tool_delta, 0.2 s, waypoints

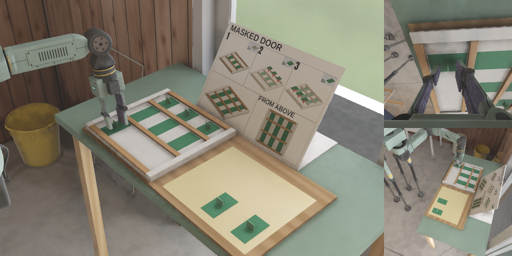R -236 804 1180, 12 98 -14, 79 -1 61, 34. Camera 854, 0 58 82, 100 1 0

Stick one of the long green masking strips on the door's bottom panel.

R470502478499504519500
